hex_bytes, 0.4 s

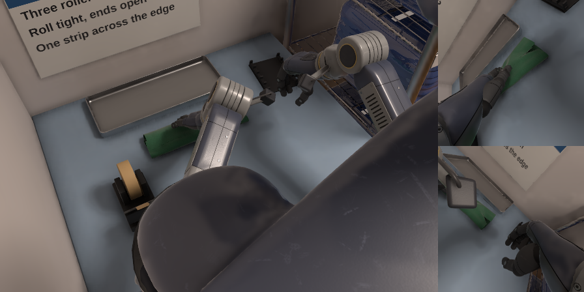R 144 703 704, -5 100 7, -61 -8 79, 24, tips 15 27 124, 24 66 125, 6 66 125, -10 40 66, -22 39 59. L -48 780 613, -5 98 -21, 45 -16 -88, 28, tips 55 -104 75, 27 -144 97, 4 -151 105, -17 -145 97, -40 -123 85. Base. Camera 1643, -3 78 62, 100 3 0

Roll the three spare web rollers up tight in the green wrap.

8027FC7FD800800800C08800800800800800800800800800800800800800800800800A10858800800800AD98008008008008008007FF7D07B8800800800800800800800800800
